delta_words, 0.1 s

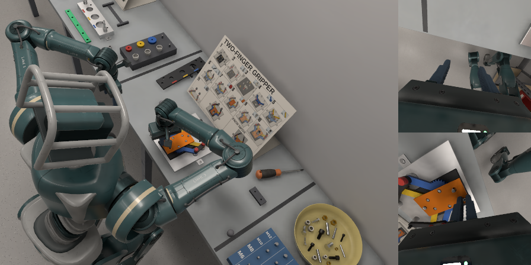R 14 1146 677, 0 100 1, -93 1 -37, 8. L -198 1089 823, 0 100 0, 56 0 -83, 65. Base. Camera 1995, 11 84 53, 99 -13 0

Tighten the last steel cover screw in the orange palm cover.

R right 0 cw 6 close 8
